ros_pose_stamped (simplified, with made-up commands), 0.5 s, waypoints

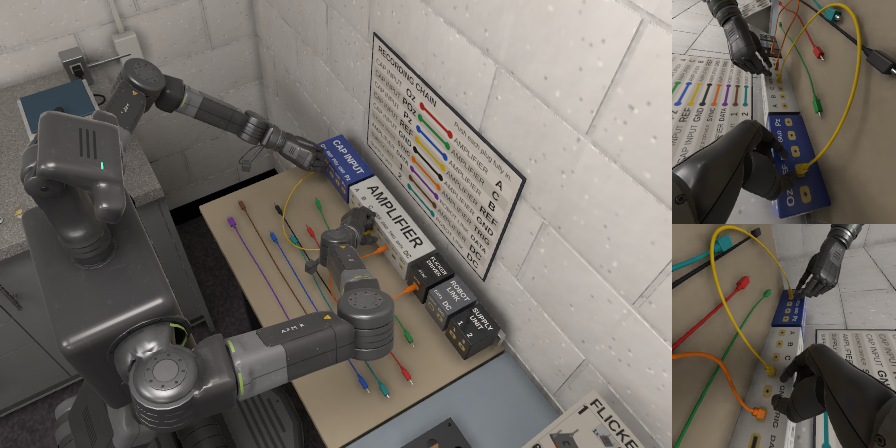R 567 84 72, 70 -12 -70, 24 97 7, 10, tips 15 30 125, 15 66 125, 7 44 70, -10 41 63, -22 40 56. L 566 361 70, 70 10 -71, -22 97 -9, 10, tips 14 -29 124, 15 -65 125, 7 -43 70, -10 -40 63, -22 -40 56. Base. Camera 80 -592 1209, 30 52 -80, 87 -49 0
right_pose: {position: {x: 0.5666, y: 0.0843, z: 0.0721}, orientation: {x: 0.124, y: 0.915, z: -0.013, w: 0.384}}
right_gripper: {position: 0.0100}
right_thumb: {thumb_x: 0.0149, thumb_y: 0.0297, thumb_z: 0.1245}
right_index: {index_x: 0.0149, index_y: 0.0655, index_z: 0.1250}
right_middle: {middle_x: 0.0066, middle_y: 0.0439, middle_z: 0.0696}
right_ring: {ring_x: -0.0101, ring_y: 0.0405, ring_z: 0.0632}
right_little: {little_x: -0.0217, little_y: 0.0398, little_z: 0.0565}
left_pose: {position: {x: 0.5664, y: 0.3607, z: 0.0699}, orientation: {x: -0.121, y: 0.916, z: 0.003, w: 0.382}}
left_gripper: {position: 0.0099}
left_thumb: {thumb_x: 0.0144, thumb_y: -0.0294, thumb_z: 0.1238}
left_index: {index_x: 0.0151, index_y: -0.0651, index_z: 0.1253}
left_middle: {middle_x: 0.0066, middle_y: -0.0434, middle_z: 0.0702}
left_ring: {ring_x: -0.0097, ring_y: -0.0402, ring_z: 0.0628}
left_little: {little_x: -0.0219, little_y: -0.0397, little_z: 0.0558}
base: {forward: 0.0000, left: 0.0000, turn_left: 0.000}

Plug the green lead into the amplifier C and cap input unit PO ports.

right_pose: {position: {x: 0.5558, y: 0.0380, z: 0.0750}, orientation: {x: 0.239, y: 0.892, z: -0.062, w: 0.379}}
right_gripper: {position: 0.0103}
right_thumb: {thumb_x: 0.0155, thumb_y: 0.0292, thumb_z: 0.1245}
right_index: {index_x: 0.0147, index_y: 0.0644, index_z: 0.1249}
right_middle: {middle_x: 0.0065, middle_y: 0.0439, middle_z: 0.0739}
right_ring: {ring_x: -0.0101, ring_y: 0.0402, ring_z: 0.0655}
right_little: {little_x: -0.0218, little_y: 0.0400, little_z: 0.0579}
left_pose: {position: {x: 0.5558, y: 0.3439, z: 0.0734}, orientation: {x: -0.209, y: 0.901, z: 0.044, w: 0.378}}
left_thumb: {thumb_x: 0.0146, thumb_y: -0.0288, thumb_z: 0.1238}
left_index: {index_x: 0.0150, index_y: -0.0644, index_z: 0.1253}
left_middle: {middle_x: 0.0057, middle_y: -0.0439, middle_z: 0.0736}
left_ring: {ring_x: -0.0097, ring_y: -0.0402, ring_z: 0.0660}
left_little: {little_x: -0.0216, little_y: -0.0395, little_z: 0.0593}
